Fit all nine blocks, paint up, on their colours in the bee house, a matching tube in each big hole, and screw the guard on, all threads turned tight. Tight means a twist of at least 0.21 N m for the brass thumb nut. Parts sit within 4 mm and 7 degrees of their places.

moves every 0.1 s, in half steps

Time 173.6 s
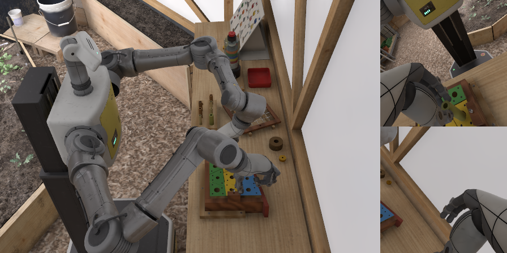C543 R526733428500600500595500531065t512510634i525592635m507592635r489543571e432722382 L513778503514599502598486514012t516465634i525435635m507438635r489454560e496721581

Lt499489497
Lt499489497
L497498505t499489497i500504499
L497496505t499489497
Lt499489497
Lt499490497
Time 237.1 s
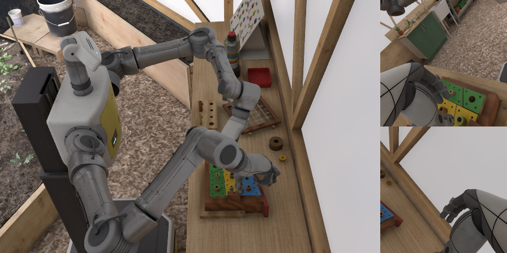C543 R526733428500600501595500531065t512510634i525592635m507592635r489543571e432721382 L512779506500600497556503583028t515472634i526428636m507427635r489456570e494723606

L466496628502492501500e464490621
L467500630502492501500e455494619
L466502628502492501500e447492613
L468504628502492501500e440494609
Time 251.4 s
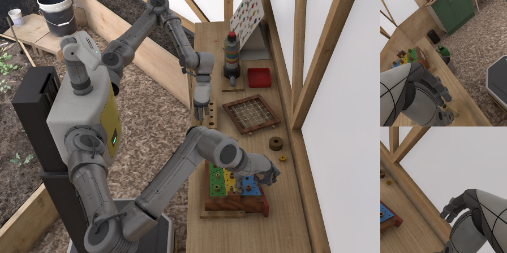C543 R526733428500600500595500531065t512510634i525592635m507592635r489543571e432722382 L488798577500600500511500599016t516466634i526434636m507433636r489457571e447721670

Lt501496500i500506500m500506500
Lt501494500i500507500m500506500
Lt501494500i500506500m500506500
Lt500499499m500503499
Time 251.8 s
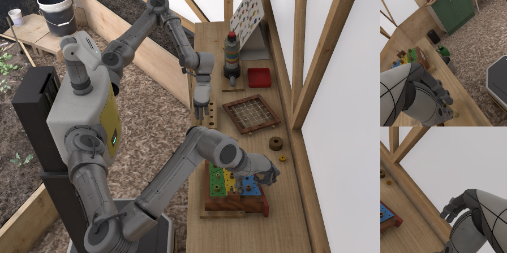C543 R526733428500600500595500531065t512510634i525592635m507592635r489543571e432722382 L488798577500600500511500599004t516462635i526442637m507440636r489457571e447721670

Lt501495498i499503498
Lt501490496i498504497m500504497r500500497
Lt501486495i498504497m500505497
Lt501488496r500500497
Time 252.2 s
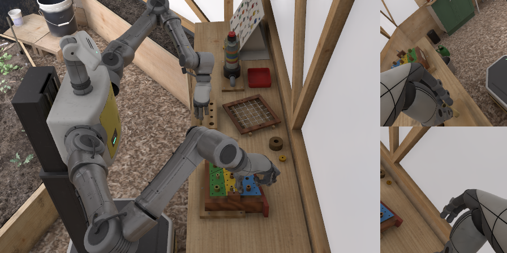C543 R526733428500600500595500531065t512510634i525592635m507592635r489543571e432722382 L488798577500600500511500599003t517461634i526443635m507441635r489456570e447721670

L498488501t501489496i498506498r500500497
L500468500t501490497r500500497
L509458493t501490497r500500497
L525464485502496499500t501490497i499506498r500499497
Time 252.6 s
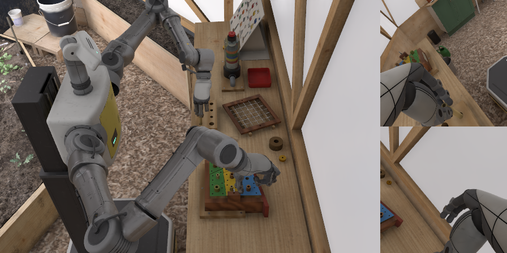C543 R526733428500600500595500531065t512510634i525592635m507592635r489543571e432722382 L489793576500600500511500599002t517460634i525443635m507440635r489456565e446719670

L548474472502490499500t501489497r500499497e542494473
L573478458502484501500t500489497r500499497e560498462
L593482446502480501500t500489497e576504447
L604482441502478501500t500489497r500499498e582506437
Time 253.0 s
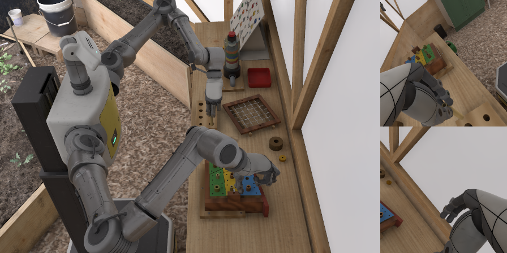C543 R526733428500600500595500531065t512510634i525592635m507592635r489543571e432722382 L503789568498600502501498600002t517460634i526443636m507440635r489455562e458719663

L606478434502476501500t500489496e582504429
L604476429504474499500t500489496m499506497r500498499e579500421
L595478419504474499500t500490496e575494414
L584476407504472499500t500490497e573494406
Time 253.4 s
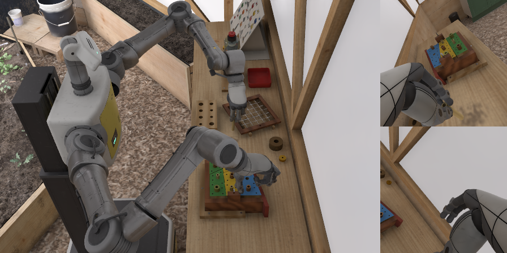C543 R526733428500600500595500531065t512510634i525592635m507592635r489543571e432722382 L525785554496600504484495599002t517460634i526443636m507440635r489453560e474718647

L568476395504472499500t500490497e567488400
L550476386506472498500t500490497
L532476379506472498500t500490497
L512476374504472499500t500490497
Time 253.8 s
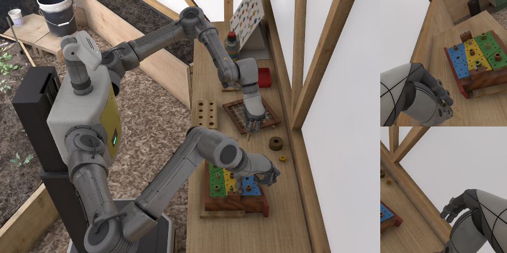C543 R526733428500600500595500531065t512510634i525592635m507592635r489543571e432721382 L536780534494600507467491594002t517460634i526443635m507441635r489453560e487715625

L495476373503474497500t500490497e533474389
L480478373503476497500t500490497e524468387
L475478376503476497500t500490497
L472480381504478499500t500490497
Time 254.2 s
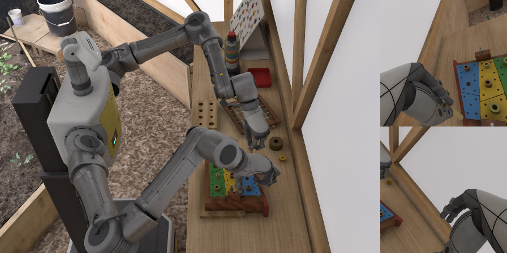C543 R526733428500600500595500531065t512510634i525592635m507592635r489543571e432722382 L535776507492599509451488586002t517460634i526443635m507441635r489453560e492708602

L475486397504480499500t500490497
L479494419501484498500t500490497
L485506446499490498500t500490497
L490522474499494498500t500490497e503510466
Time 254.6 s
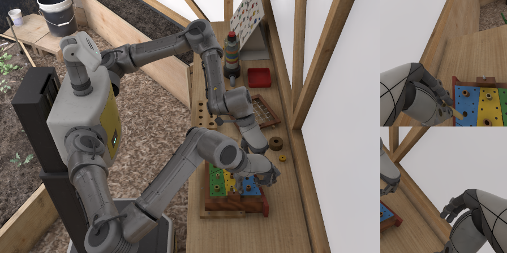C543 R526733428500600500595500531065t512510634i525592635m507592635r489543571e432722382 L530774486491599511439486578002t517460634i526443635m507441635r489453560e493707585

L496526493t499490497
Lt499490497
Lt499490497
Lt499490497
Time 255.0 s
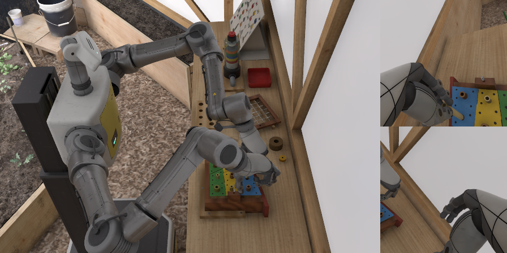C543 R526733428500600500595500531065t512510634i525592635m507592635r489543571e432721382 L530778485492599511438486578002t517460634i526443635m507441635r489453560e493708584

Lt499490497
L497502503498500499500t499490497
L498508507495500497500t499490497
L498510509495500497500t499490497
L497508505t499490497
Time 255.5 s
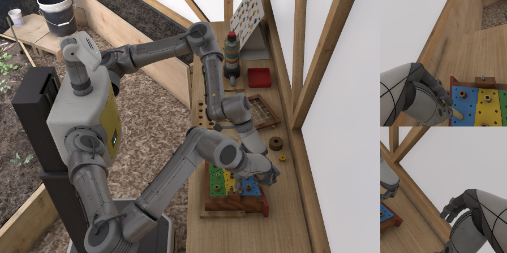C543 R526733428500600500595500531065t512510634i525592635m507592635r489543571e432721382 L530780485493599509438489578002t517460634i526443635m507441635r489453560e494709586

L498506501498500499500t499490496
L498506501t499490496
L497504503t499490497
Lt499490497
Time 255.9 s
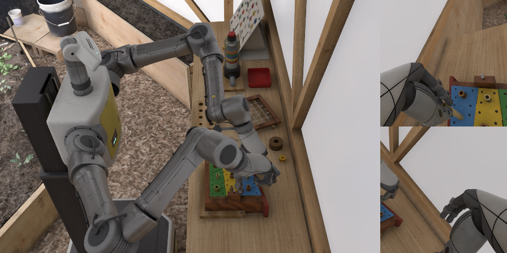C543 R526733428500600500595500531065t512510634i525592635m507592635r489543571e432721382 L530781485494599508438490578002t517460634i526443635m507441635r489453560e494711586

Lt499490497m500505498
Lt499490497
Lt499490497
L497502505497500497500t498492497i499504498m500504498
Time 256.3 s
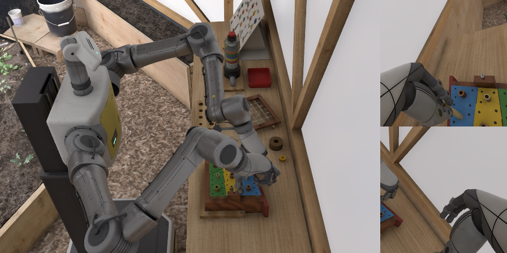C543 R526733428500600500595500531065t512510634i525592635m507592635r489543571e432721382 L530781485494600508438490578002t517460634i526443635m507440635r489453560e494711586

L493506510490500493500t498493498i499503499
L489512513484500488500t498494498m500503499
L488520516484500488500t498495499i499502500r500501501
L491532511490500493500t498495499i499502499r500501502
